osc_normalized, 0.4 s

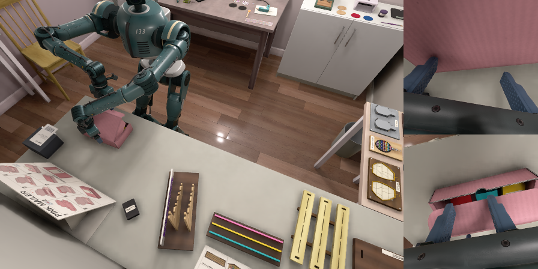R 414 -20 121, 19 2 -98, -6 100 0, 51. L 562 4 76, -10 -24 -96, 36 89 -26, 98. Base. Camera 868 756 976, -50 -24 -83, -45 89 1

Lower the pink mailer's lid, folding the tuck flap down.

[0.000, 0.000, 0.000, 0.000, 0.000, 0.000, 0.08, -0.004, 0.000, -0.002, 0.000, 0.000, 0.000, -0.78, 0.000, 0.000, 0.000]
